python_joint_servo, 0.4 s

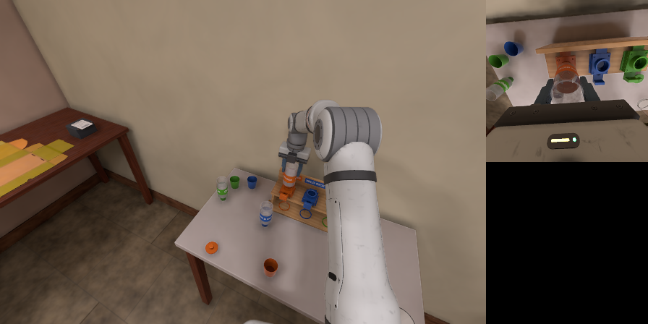R joints -9 46 77 -1 57 25, 697 98 241, -1 -1 -100, -27 -96 1, 51. Torso joints 576. Base. Camera 7 166 856, 75 14 -65, 19 -98 0
arm.servo_j([-0.155, 0.810, 1.337, -0.012, 1.002, 0.433])
arm.gripper.move(0.051)
torso.move(0.576)
base.move(0.000, 0.000, 0.000)

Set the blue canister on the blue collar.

arm.servo_j([-0.155, 0.812, 1.337, -0.012, 1.000, 0.433])
arm.gripper.move(0.064)
